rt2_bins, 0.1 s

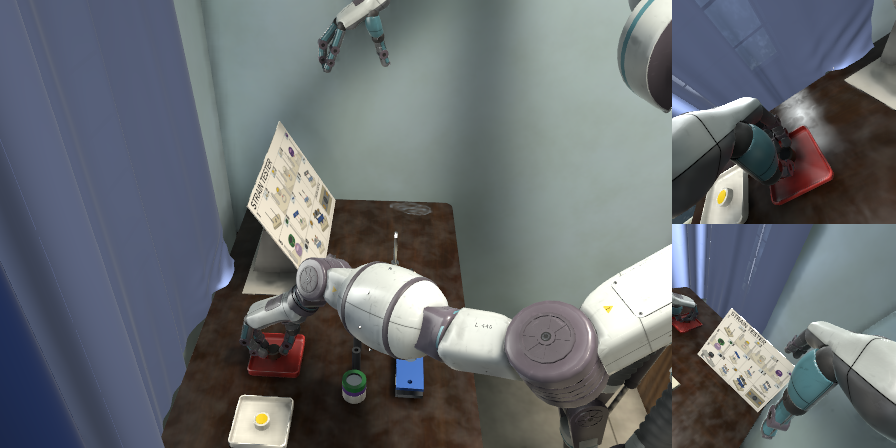R 529 -626 469, 0 0 -100, 100 0 0, 119, tips 21 -14 152, 30 130 154, 6 130 155. L 800 -150 39, 2 -1 -100, -97 25 -2, 23, tips 22 -37 153, 33 -81 154, 9 -79 154. Base. Camera 786 710 976, -12 -80 -59, -99 16 -2

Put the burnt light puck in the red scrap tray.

0 128 128 128 128 128 128 0 128 128 128 128 128 128 128 128 128 128 128 126 128 128 128 238 128 128 128 128 128 128 128 128 128 128 128 128
